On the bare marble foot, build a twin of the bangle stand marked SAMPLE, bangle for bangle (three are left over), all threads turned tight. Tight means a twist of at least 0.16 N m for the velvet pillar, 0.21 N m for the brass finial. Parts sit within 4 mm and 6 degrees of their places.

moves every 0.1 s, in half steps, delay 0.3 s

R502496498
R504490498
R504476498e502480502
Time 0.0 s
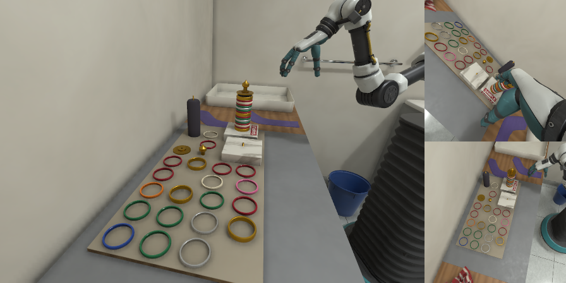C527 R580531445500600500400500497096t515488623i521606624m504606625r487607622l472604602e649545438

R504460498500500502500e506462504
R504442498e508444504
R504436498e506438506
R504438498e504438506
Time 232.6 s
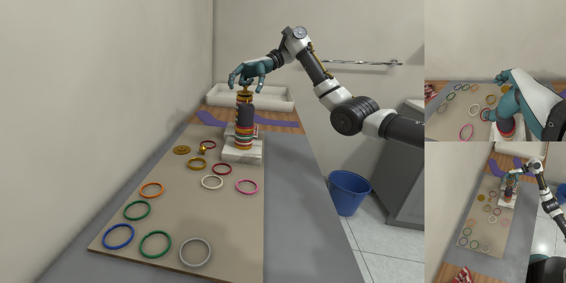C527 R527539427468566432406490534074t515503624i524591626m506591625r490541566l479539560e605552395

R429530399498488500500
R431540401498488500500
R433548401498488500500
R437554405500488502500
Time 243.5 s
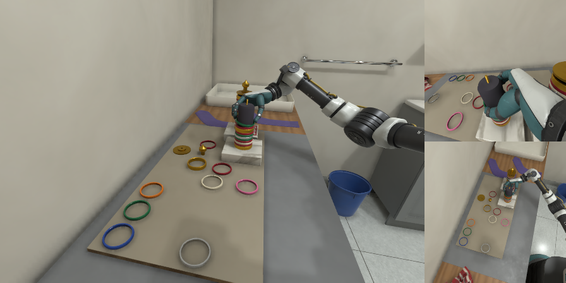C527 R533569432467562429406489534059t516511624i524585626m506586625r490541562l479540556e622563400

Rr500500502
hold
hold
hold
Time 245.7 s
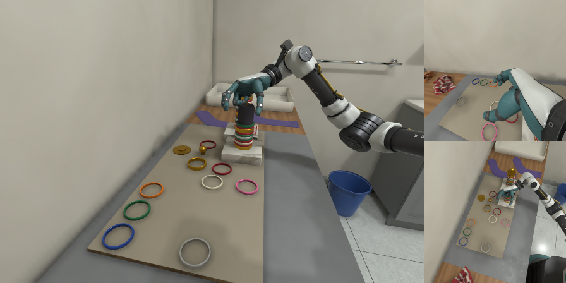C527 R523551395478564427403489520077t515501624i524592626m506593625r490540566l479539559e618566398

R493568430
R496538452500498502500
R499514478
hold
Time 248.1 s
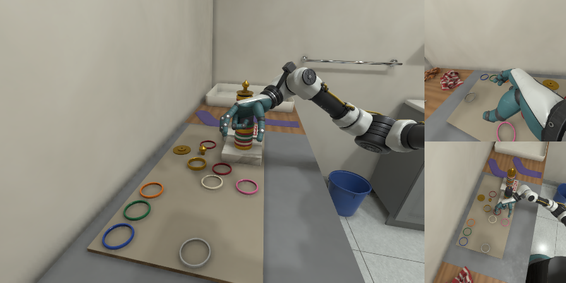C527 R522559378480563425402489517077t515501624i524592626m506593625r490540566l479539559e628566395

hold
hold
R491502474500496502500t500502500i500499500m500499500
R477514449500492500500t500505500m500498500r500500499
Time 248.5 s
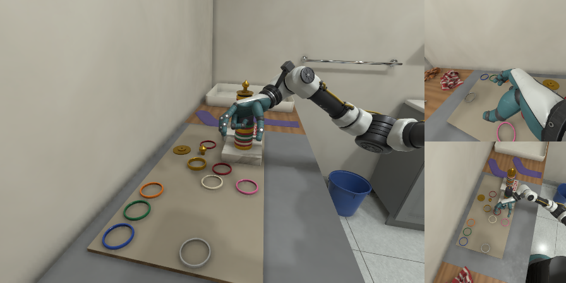C527 R521560379480563425402490517077t515501624i524592626m506593625r490540566l479539559e627565393

R462534424500486500500t500501500i500501500m500499500r500499500
R454548414502482500500i500499500
R450558410500476500500r500500501
R447564408500474500500i500499500
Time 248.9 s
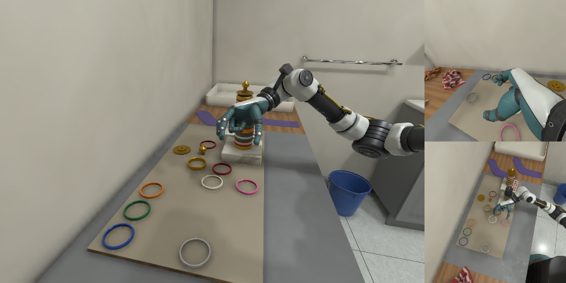C527 R519561373483563424402490514073t515504624i524592626m506591625r490540566l479539559e624568391

R445562407500472500500
R443558405502474502500
R443552401502476502500
R445550401502478500500
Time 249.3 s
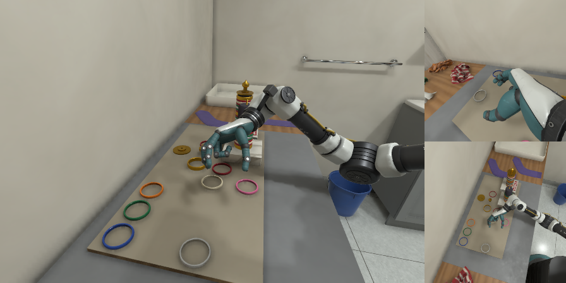C527 R510573357494562422401490499074t515502624i524591626m506591625r490540566l479540559e608580377

R449550402502480500500
R453552406500482500500
R466554424500486502500
R477550447502490502500
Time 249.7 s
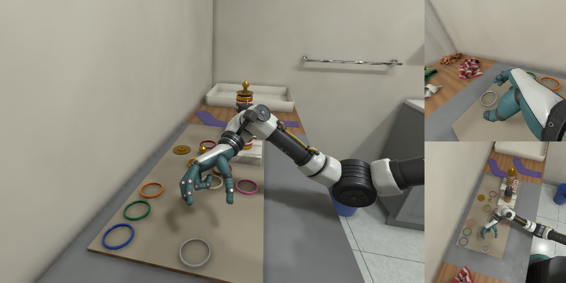C527 R499584339507563422402490483074t515502624i524591626m506591625r490540566l479540559e593584359

R491532472
R497512488
R502498498500500500500
hold
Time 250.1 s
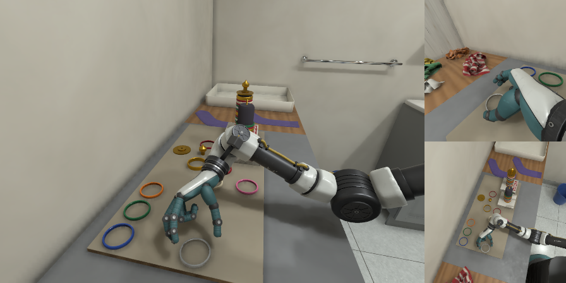C527 R493595325514563424404489474074t515502624i524591626m506591625r490540567l479540559e584584345

hold
hold
R500512498
R500526498
R502536498
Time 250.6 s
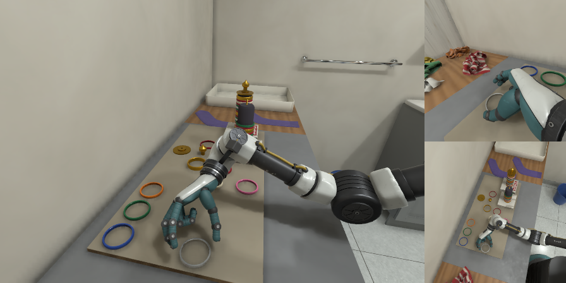C527 R493595325514563424404489474074t515502624i524591626m506591625r490540566l479540559e584584345

R502534498t500505500i500496500m500495500
R502530498
R502528498i500496500m500495500
R504520498t499505500i500496500m500496500
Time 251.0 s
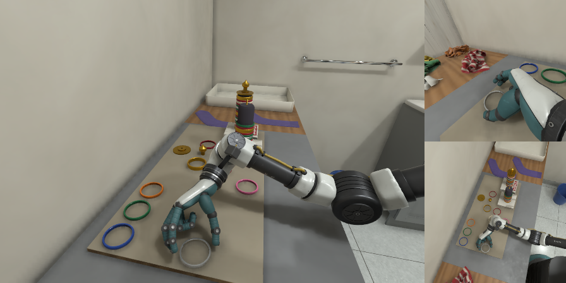C527 R493599325514563424404489474074t515502624i524591626m506591625r490540566l479540559e585584345

Ri500496500
R504514494i500500499m499498500r500500499
Rt495508500i500499500m499495500r500500497l500500498
Ri500499500
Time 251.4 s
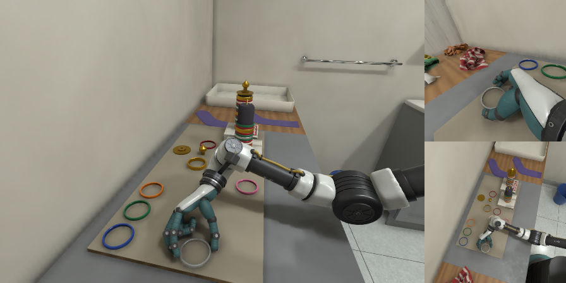C527 R493603326514563424404489474066t520506624i524586626m507587625r490540566l479540559e584584345

Rr500500497l500500497
Rr500500497
Rt495509500m498494500r500500497l501501498
Rr500500497l501501498
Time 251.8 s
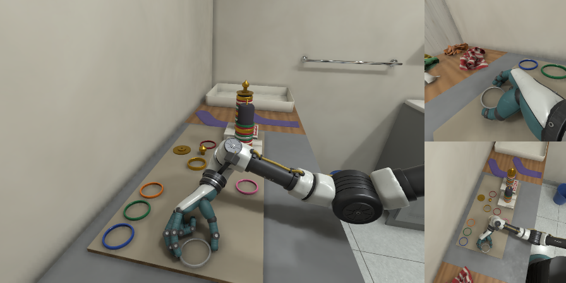C527 R493603326514563424404489473065t520506624i524584625m508587625r490540564l479540557e584583345

R504510492t495508500m498495500r500501498l500501498
R504506492t495507500
R504500492t495506500i500501500
R504494494m499496500l500499501
R504486494t496505500r500500501
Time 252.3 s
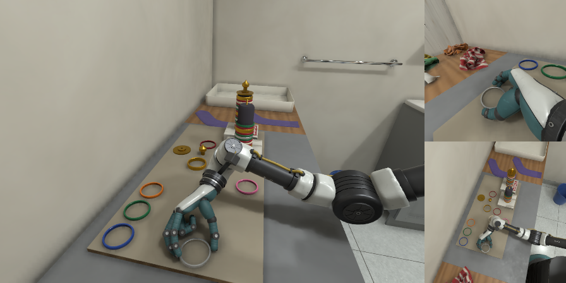C527 R493603326514563424404489473064t520506624i524584625m508587625r490541560l479541554e584583345

R504476496
R504468496t499504500m500497500r500500502l501500501
R504468498m499497500
R502476498l500500501
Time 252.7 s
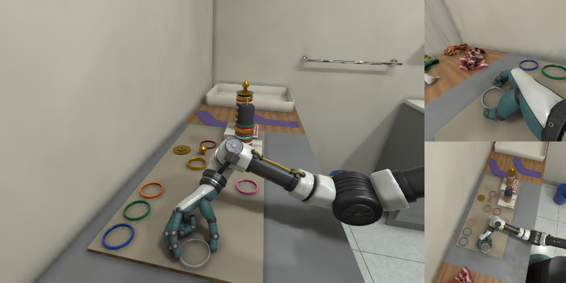C527 R493602325514563424404489474063t516507624i524584625m507586625r490541560l478540555e585584345

Rt499503500
Ri500499500r500500502l500500502
hold
Rm501500500
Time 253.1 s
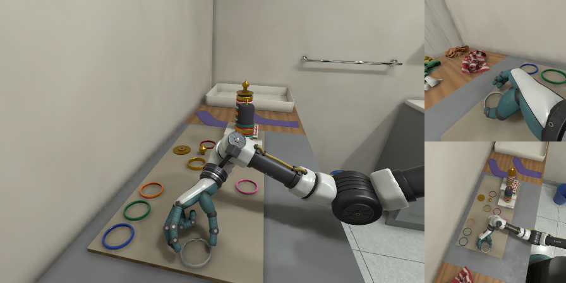C527 R493597325514563424404489474059t516510624i524584625m506583625r490541562l479540556e584584345

Rr500500502l500500502
Rt500497500i500502500m500502500
R502486498500498500500t500492500i500508500m500508500
R502474500500492500500r500499501l500499501
R502464498500484500500i500505500
R502466496500476500500
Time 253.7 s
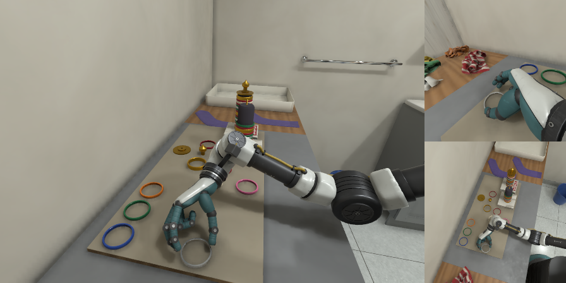C527 R493598325514563424404489474060t515509624i524585625m506584625r490541565l479540559e584584345

R504486494500476500500
R504510498500482500500
R504520500500490500500
R502512500
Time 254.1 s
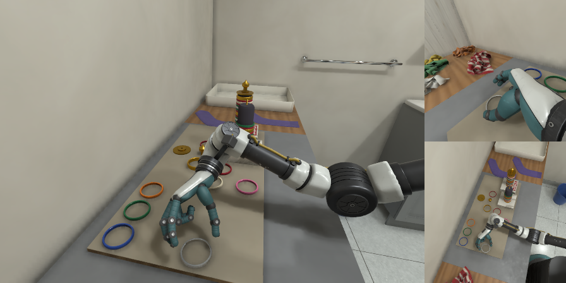C527 R493592325522563425407489464073t515503624i524591626m506591625r491540566l478539560e580579346

hold
hold
hold
R502510498
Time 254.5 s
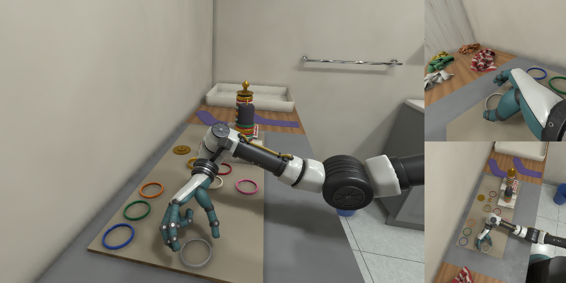C527 R493595326527563427410489458073t515503624i524591626m506591625r491540566l478539560e577574346

R502524500
R502532500
R502532498t500505500i500496500m500495500
R502530496
R504526496t500505500i500496500m500495500
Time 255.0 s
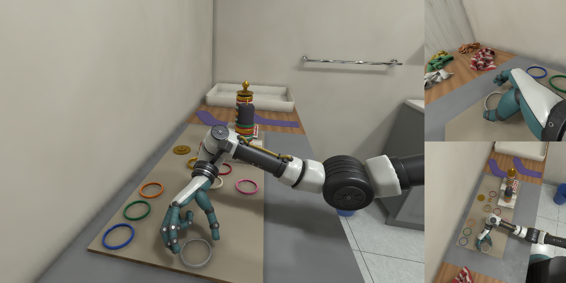C527 R493598326527563427410489458073t515503624i524591626m506591625r491540566l478539560e577574346

R504518498t498505500i500496500m500496500
Rt496502500i500499500m500499500
Rt496507500i500498500m499496499r500501498l501500498
Rr500500497
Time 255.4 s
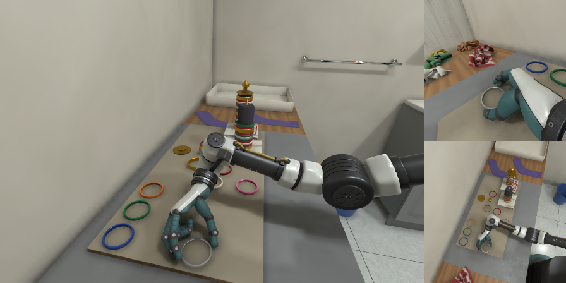C527 R493603326527563427410489458066t519506624i524587626m507588626r491540566l478539560e576572345

Rt495508500i500498500m498495500l501500497
Rr500500497
Rr500500497l500500497
hold
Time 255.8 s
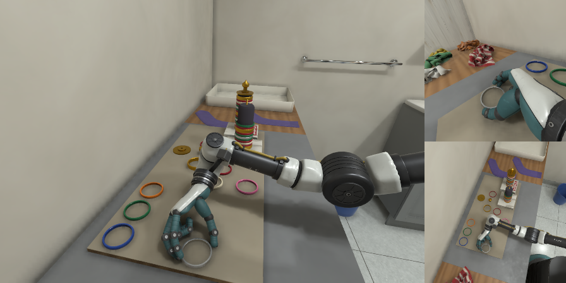C527 R493603326527563427410489457065t520507624i524585626m508588625r491540564l479539558e576571345

Ri500499500m499494500r499501497l500501498
R504510494t495507500m499495500
R504506494t495506500i500501500
R504498492i500501500r500501500
R506492494t495505500m498496500r500501501
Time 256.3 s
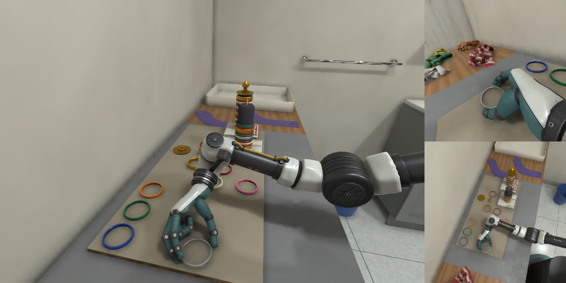C527 R493603326527563427410489457064t520507624i524583626m508588625r490541559l479540554e576571345

R506484494t496505500l500500501
R504476496r500500502
R504468496t499503500i500501500l500500502
R504470498t499503500i500499500m500497500
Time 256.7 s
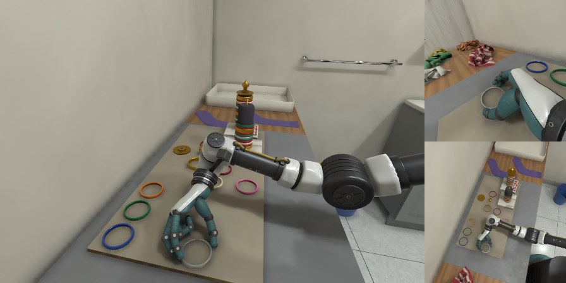C527 R493603326527563427410490458063t518507624i524584626m506587625r490541560l479540554e576573345

R504478498t499500500m500499500r500500502l500500502
R502486498
Rr500500502l500500502
R502496498r500500502
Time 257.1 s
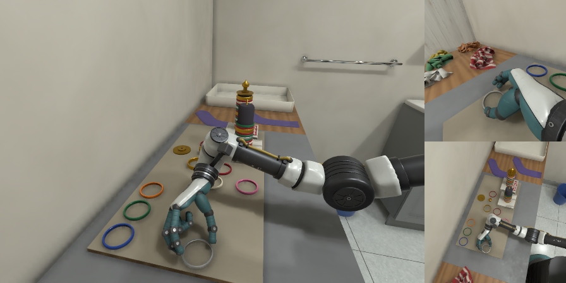C527 R493598326527563427410489458058t516511624i524584626m506583625r490541562l478540556e577574345

Rr500500502
R502496498t500497500i500502500m500502500l500500501
R502484494502496500500t500491500i500508500m500508500r500499501
R504470490504492502500t500492500r500499501
R506472490508488504500l501499501
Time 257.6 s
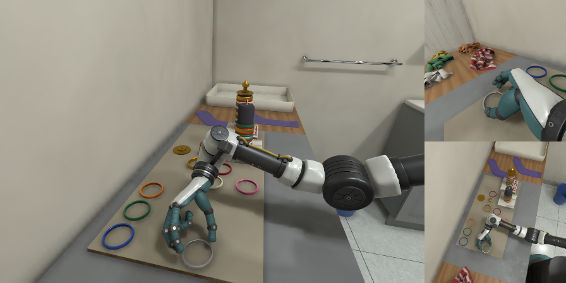C527 R493597326527563427410489458058t515511624i524583626m506583625r490541565l478540558e577574346

R508492492508486504500
R508506496506490502500
hold
hold
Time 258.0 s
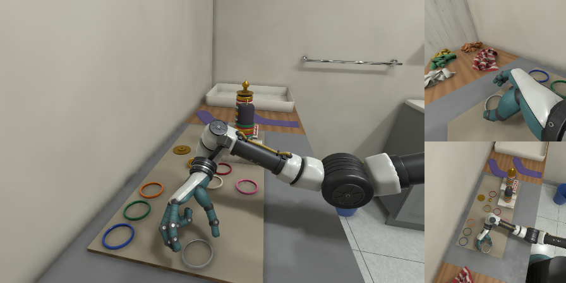C527 R494594325529565430412489453073t515503624i524591626m506591625r490540566l478539559e576572345

hold
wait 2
R502510498
R502524498
R502534498
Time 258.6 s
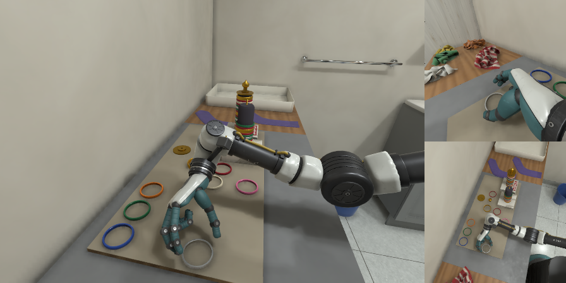C527 R494595325531567432414490450074t515502624i524591626m506591625r490540566l479539560e574570344

R502532498t500505500i500496500m500495500
R502530498
R504526498t500505500i500496500m500495500
R504518496t499505500i500496500m500496500
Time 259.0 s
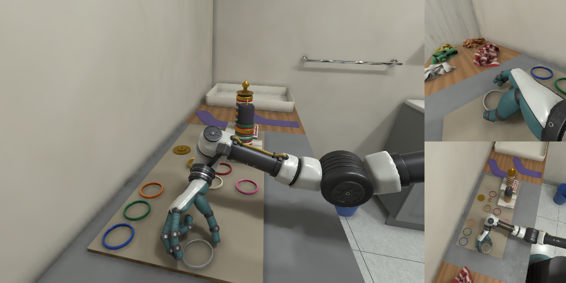C527 R494600325532566432414490450074t515502624i524591626m506591625r490540566l479539560e574570344

R506516494t497503500i500499500m500498500
Rt496507500i500498500m499496499r500500498l500500498
Rt496508500i500498500m499495499r500500497
R506514494500500500500l501500497
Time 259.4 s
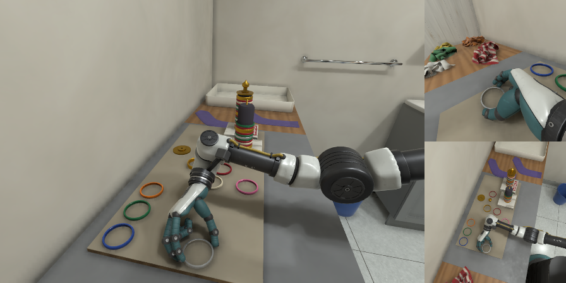C527 R494603325531567433414490450066t519506624i524585626m507587625r490540566l479539560e573567344

Rt496508500r500500497
Rr500500497l501500498
Rm499494500l500500498
hold
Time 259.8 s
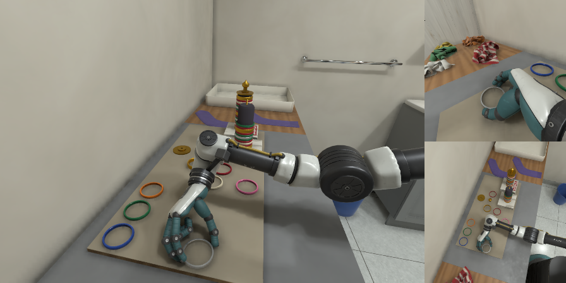C527 R494603326532567433415490449065t520506624i524584626m508588625r490540563l479539557e572566344

R506510492t495507500r500501498l500501498
R506506492t495506500m498495500
R504500492i500501500r499502499
R504494492t495505500r499501501l500500501
R506486494
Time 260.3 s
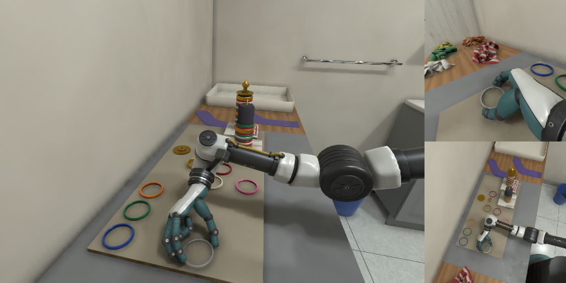C527 R494603326532567433415490449064t520506624i524584626m508588625r490540560l479539555e572566344

R506476496t497504500m500497500r500500502
R504470498t499504500l500500501
R504468498t501503500m500497500
R504476498t500502500i500499500m500498500r500500501l501500501
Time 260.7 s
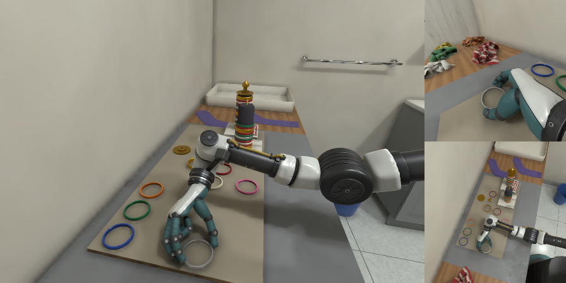C527 R494603325532567433414490449063t517507624i524584626m506586625r490541560l479540555e573568344

Rt499500500m500500501r500499505l501499504
hold
Rm500501500r500499503
Rr500500501l500500501
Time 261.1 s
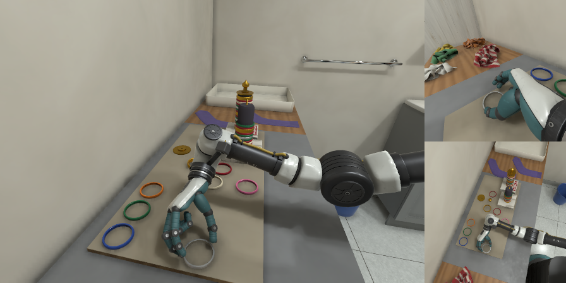C527 R494598325531567433414490450058t516511624i524584626m506583625r490541561l478540556e574569344

R504492498500502500500t500491500i500508500m500508500
R506482500500508500500m500508500
R506474502498518498500t500493500
R506474498496528498500
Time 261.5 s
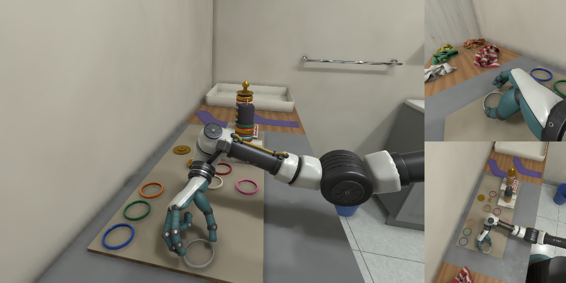C527 R494597325532567433414490450058t515511624i524584626m506584625r490540566l479539559e574569344

R508484494494532498500
R510500494492530498500
R510510500494524498500
R506510500
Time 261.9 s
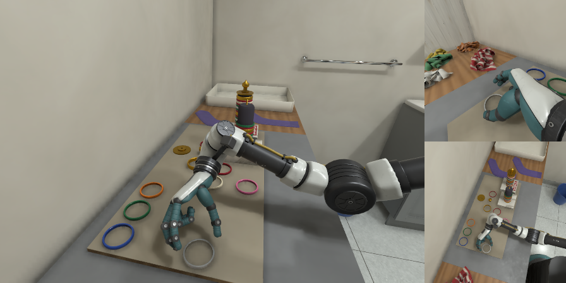C527 R494594325523566428408490461074t515502624i524591626m506591625r490540566l479539559e578576345

hold
hold
hold
hold
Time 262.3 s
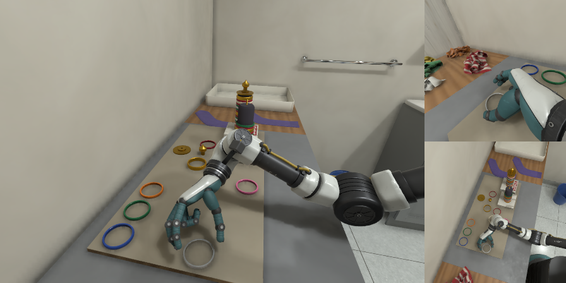C527 R495595325514563424404490474074t515502624i524591626m506591625r490540566l479539559e586585345

R502510500
R500524500
R500534500
R502534498t500505500i500496500m500495500
R502532498
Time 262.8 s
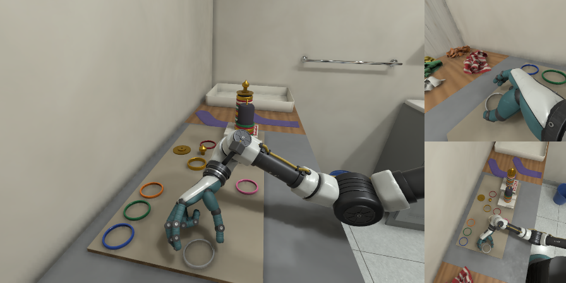C527 R495596325514563424404490474074t515502624i524591626m506591625r490540566l479539559e586585345

R502528498t500505500i500496500m500495500
R502518498t499505500i500496500m500495500
R504516494t497502500i500501500m499500500
R504514494t496506500i500499500m499497500r500500499l500500499
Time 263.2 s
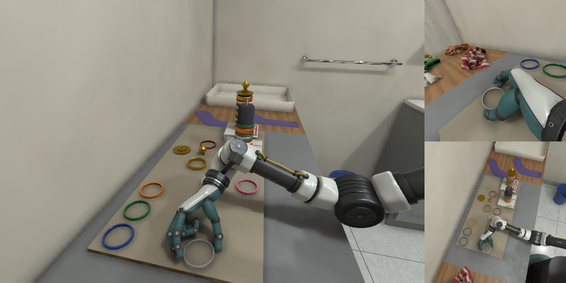C527 R495603325514563424404490474068t517505624i524588626m506587625r490540566l479539560e587586345

Rt496508500i500498500m499495499r500500497l500500497
hold
Rr500500497
Rt495509500i500499500m498495500r500500497l501501498
hold
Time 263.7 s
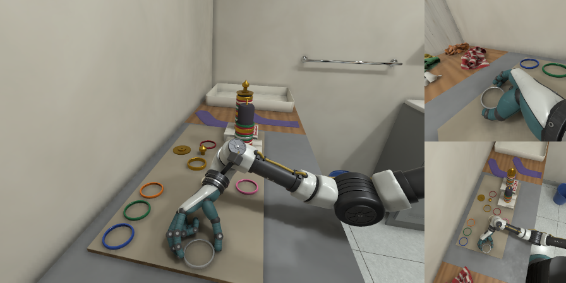C527 R495603326514563424404489473066t520505624i523586626m508587625r490540565l479539558e586585345

Ri500499500r500500497l501501498
R504510494t495508500r500501498l500500498
R504506494t495507500
R504500494t495506500i500501500
R504492494r500501501l500500501
R504484496t496505500m499496500
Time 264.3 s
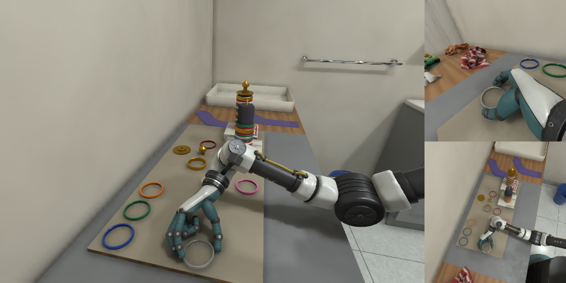C527 R495603325514563424404489473064t520506624i523583626m508587625r490541560l479540554e586585345

R504476496r500500502l500500502
R504468498t499503500m500497500
R504468498t501503500
R502476498
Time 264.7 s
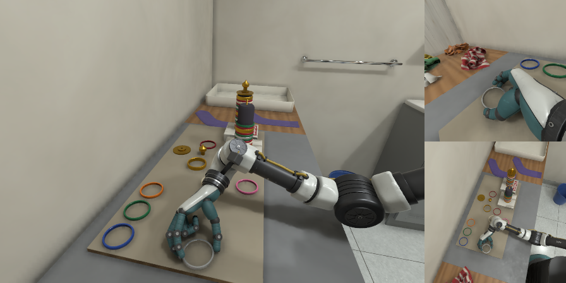C527 R495601325514563424404490474063t516508624i523584626m506586625r490541561l479540555e586586345

R502488498r500500501
R502494498
hold
hold
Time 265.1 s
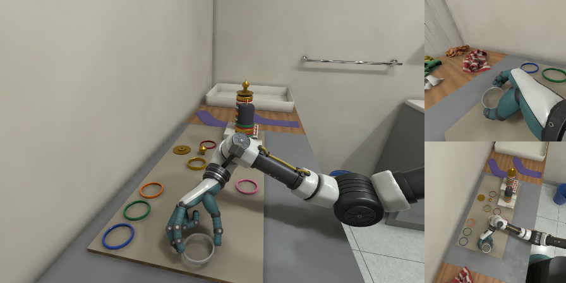C527 R495598325514563424404490474063t517507624i523584626m506586625r490541562l478540556e586586345

R507470516500506500500
R514442537500510500500
R521422569500514500500
R526422587500514500500
R527424601500516500500
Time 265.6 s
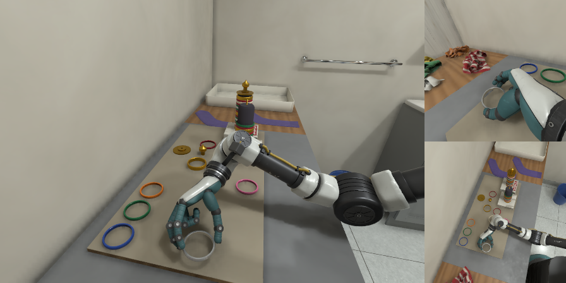C527 R495595327513563423404490476063t517507624i523584626m506586625r490541562l478540556e586586346

R525426603500516500500
R525426605500516500500
R527426607500514500500
R529426607500514500500
